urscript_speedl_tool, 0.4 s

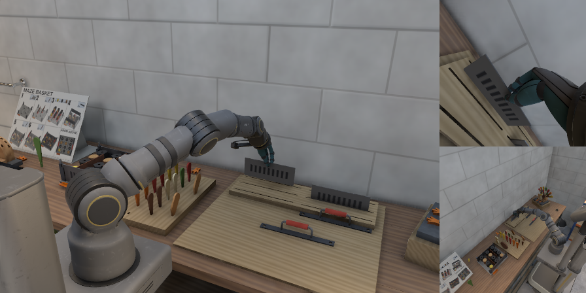R 175 533 1156, 25 97 3, 37 -12 92, 0, tips 13 35 104, 18 46 105, 3 46 105. Base. Camera 657, 0 38 93, 100 -1 0

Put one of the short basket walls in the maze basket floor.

speedl(in_tool([-0.037, 0.022, -0.202, -0.03, 0.00, -0.13]), a=5)
rq_move(255)
set_thumb([0.000, 0.000, 0.000])
set_index([0.000, 0.000, 0.000])
set_middle([0.000, 0.000, 0.000])
set_base([0.000, 0.000, 0.000])
